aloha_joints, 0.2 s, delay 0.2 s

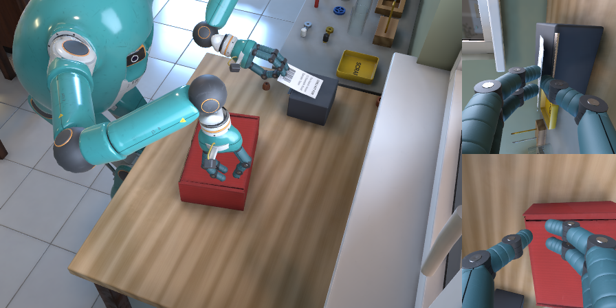R joints 103 84 -40 89 91 -106 -158, 572 -372 140, 17 3 -99, -97 -15 -17, 14, tips 0 -16 145, 12 15 147, -12 15 147. L joints 148 42 -116 129 -153 93 -49, 577 28 104, 97 -3 -25, -25 1 -97, 0, tips 0 8 146, 12 -5 147, -12 -7 147. Torso joints 302. Base. Camera 798 -972 1000, -22 59 -78, 94 35 0
[2.578, 0.740, -2.020, 2.251, -2.665, 1.621, -0.849, 0.00, 0.000, 0.008, 0.146, 0.012, -0.005, 0.147, -0.012, -0.007, 0.147, 1.797, 1.466, -0.693, 1.548, 1.591, -1.859, -2.756, 0.11, 0.000, -0.016, 0.145, 0.012, 0.015, 0.147, -0.012, 0.015, 0.147, 0.302, 0.000, 0.000, 0.000]

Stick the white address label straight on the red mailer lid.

[2.681, 0.642, -1.887, 2.219, -2.450, 1.689, -0.877, 0.00, 0.000, 0.005, 0.145, 0.012, -0.003, 0.146, -0.012, -0.005, 0.146, 1.796, 1.466, -0.693, 1.546, 1.591, -1.858, -2.758, 0.11, 0.000, -0.016, 0.146, 0.012, 0.015, 0.147, -0.012, 0.015, 0.147, 0.302, 0.000, 0.000, 0.000]
